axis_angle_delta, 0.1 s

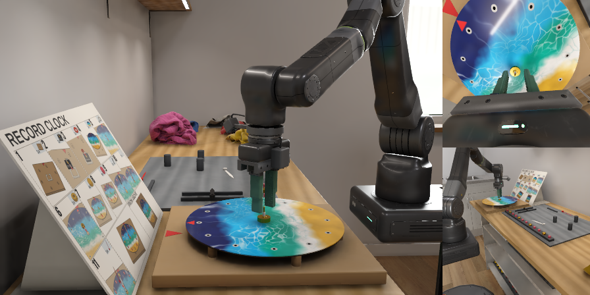R 506 370 83, 0 0 -100, -65 -76 0, 33. Base. Camera 607 1142 344, -2 -98 -19, -100 3 0

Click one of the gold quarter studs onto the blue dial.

position: -0.3 -3.0 2.6; gripper: 3.2
base: 0.0 0.0 0.0
